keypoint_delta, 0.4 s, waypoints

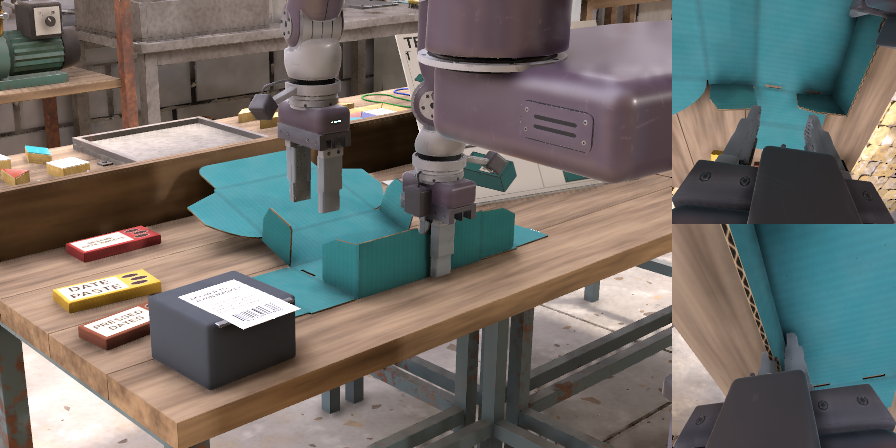R 132 478 1280, 0 100 0, -60 0 80, 8. L -30 378 1264, 0 100 0, 60 0 -80, 54. Base. Camera 493, 0 31 95, 100 0 0

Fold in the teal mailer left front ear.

R500505501497499503503500496 L479520567529499471473500530 B500500500
